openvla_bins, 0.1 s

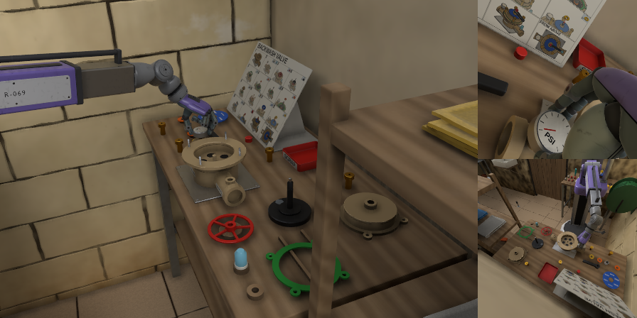R -121 -92 1385, 2 87 49, 100 -6 6, 42, tips 15 17 122, 24 74 123, 6 74 123, -8 28 64, -17 31 56. Base. Camera 694, -4 -87 -49

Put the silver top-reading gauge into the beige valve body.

128 128 128 130 165 148 74 128 128 128 128 128 128 128 128 128 128 128 128 128 128 128 128 128 128
